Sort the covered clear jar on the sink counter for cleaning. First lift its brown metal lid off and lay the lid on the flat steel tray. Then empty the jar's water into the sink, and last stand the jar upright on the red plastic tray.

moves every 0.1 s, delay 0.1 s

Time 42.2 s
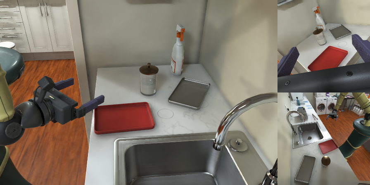C533 R465588394558512581580510441110e413509370

hold
R501501503
R503502507499500501500
R506504515497501501500
R510505524496501502495
R513508534495502503500
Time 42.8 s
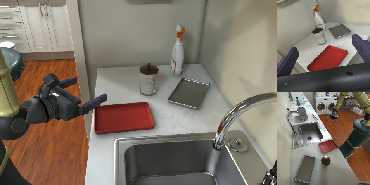C533 R467590398559515580579510440105e414509372

R517511542494502503500
R519512547493502504500
R520512549493503504495
R519513549492503504500
R519513549492503505500
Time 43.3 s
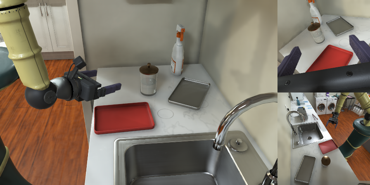C533 R477596423561527575576508435100e422505385

R520513549493503505500
R520513549493503504495
R519513549492502504500e516498543
R519513548492503505497
R520512548493503505500
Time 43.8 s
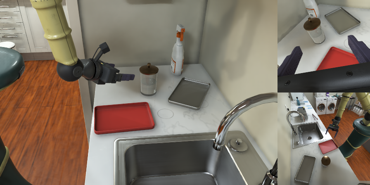C533 R488604450561542567572504431092e432503405

R520512549493503505500
R520513548493504505500
R520513549493504505495
R519512548493503505500
R519511546493503505500
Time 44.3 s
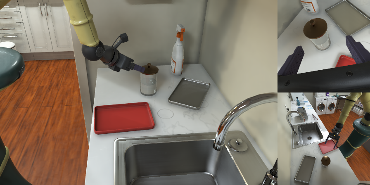C533 R499611477560556557568503426087e438505429

R517510540494503504500
R514509534495502503500
R510506524496502502500
R506503515498502501497
R503501508499501501500
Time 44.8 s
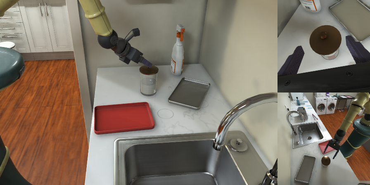C533 R507615495558565549564500423087e439509448

R500501503
R500499501
hold
R500499500
hold
hold
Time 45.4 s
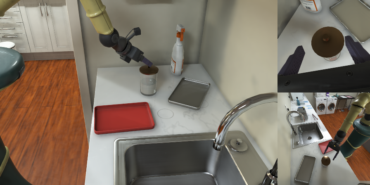C533 R508616497558566548564500423084e439510450

R504502501499500500489
R508505503499500501467
R511509506499501502500
R514511507499501502461e506513511
R512511508499500501500e505513511
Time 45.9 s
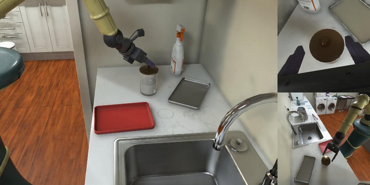C533 R511619499557567547563500423084e441512451

R508509507499500500461e505511507
R505506504
R503503502
R502501501
hold
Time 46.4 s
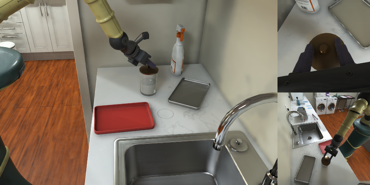C533 R516622502557568546563500422044e443517455

hold
R497499499500500500460
R500500499500500500460
R503500499500500500462
hold
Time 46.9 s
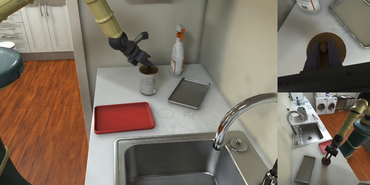C533 R515622502557568546563500423017e443518455

hold
R500495500
R501490500
R501482500
R502476500
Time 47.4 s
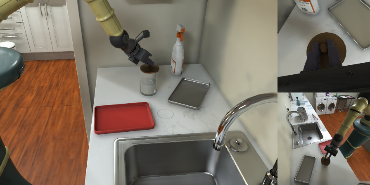C533 R516620501557568546563500422017e443516454

R501480500
R502486500
hold
hold
R500499500
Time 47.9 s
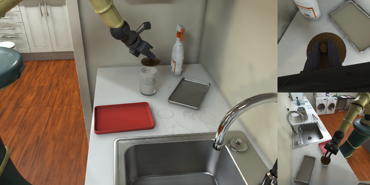C533 R517612502557568546563500423017e440511451

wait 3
R505500498500501500500
R512500496
R523501492500502500500
R532502488500503500500
R539504486500504500500
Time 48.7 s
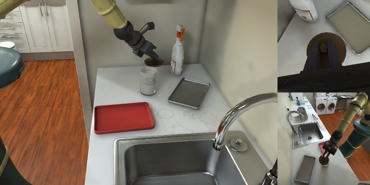C533 R522612500558568545562500421017e443514448

R542509486500505500500
R540518487501504500500
R536526488501504499500
R532534488500503499500
R528538491500503499500
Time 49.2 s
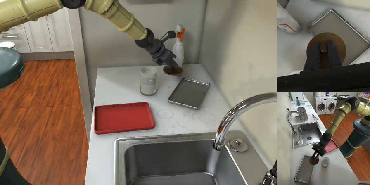C533 R544620492561568541555500417017e453534437

R526540492500503499500
R524539494500502499500
R520536494500502500500
R516531495
R510526498500501499500
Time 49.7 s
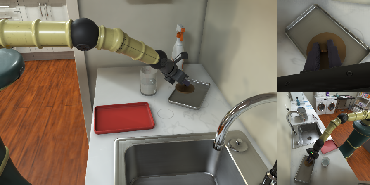C533 R558641487562569537551500414017e458566434

R506521499
R503513500
R501508500
R500504500
R500502500
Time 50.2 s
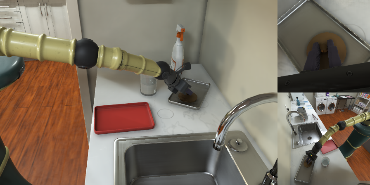C533 R561651486563568537551500414017e456582439

R500501500
hold
hold
R499500500500500500540
R499499500500500500540
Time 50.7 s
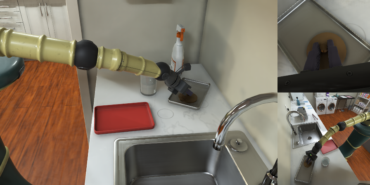C533 R561651486563568537551499414017e455583439

R499495500500500500540
R496491499500500500540
R492485496500500500540e505467487
R487481492501500500523e505454486
R479479487501499500500
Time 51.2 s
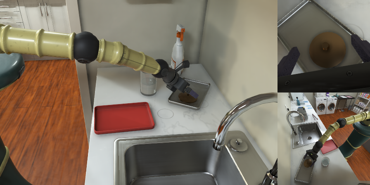C533 R559647486564568537551499414110e457575436

R472480484
R465482480501498499500
R461485478501497498500
R458487476501497499500
R457488477501497499500
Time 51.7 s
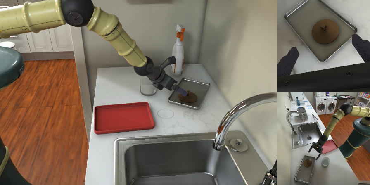C533 R541637475564565540553500415110e456543432

R458490483502497498500
R460491492502496497500
R463494506503494496500
R466498520504492495500e497494502
R468500532504491494500e500502507
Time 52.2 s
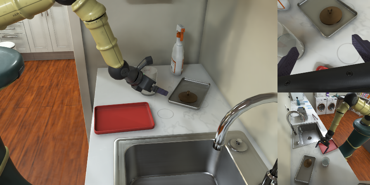C533 R520633470565560547559500419110e451527430

R470501539505491494500e503508512
R474502537505491494500e504509512
R478502531505492495500e504511511
R485501521504495497500e502507507
R490500513502497498500
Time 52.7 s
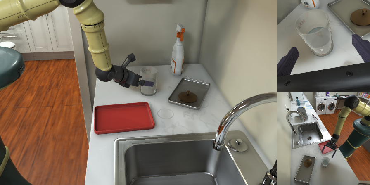C533 R506634488562549562571500429110e452530435

R495500506
hold
R500500500
hold
hold
R503502503
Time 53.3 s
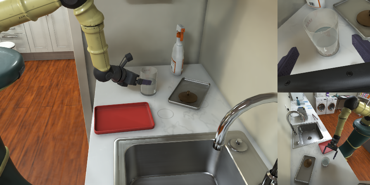C533 R504634490561547563572500431110e452531437

R507505507
R513509513
R517513518
R518514520
R517513518
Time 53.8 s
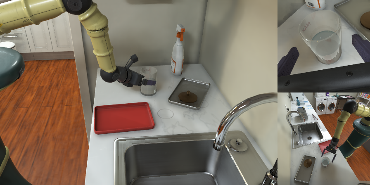C533 R510638497561547563572500431110e453537440

R514510514
R510507510
R506504506
R503502504
R501501502
